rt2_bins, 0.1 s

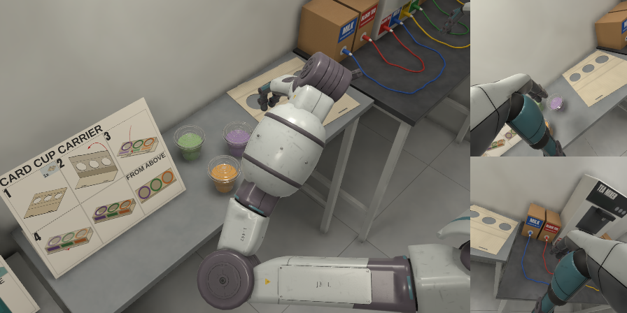R 608 -437 1117, 3 10 -99, 99 -16 2, 119, tips 21 -14 152, 30 130 154, 6 130 155. L 650 204 1127, 0 0 -100, -100 0 0, 119, tips 22 14 152, 30 -130 154, 6 -130 154. Base. Camera 27 806 1982, 53 -38 -76, -58 -82 0

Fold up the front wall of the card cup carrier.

0 131 122 122 131 128 125 0 128 128 128 128 128 128 128 128 128 128 128 128 128 128 128 0 128 128 128 128 128 128 128 128 128 128 128 128
